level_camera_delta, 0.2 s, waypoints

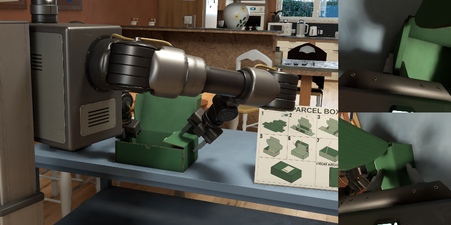R 79 431 1487, -49 70 52, 69 68 -26, 62. L -139 491 1563, 12 94 33, 94 0 -35, 9. Base. Camera 1314, 0 22 98, 100 -2 0

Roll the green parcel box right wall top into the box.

R494508504491499477497 L501506503503500499499 B500500500
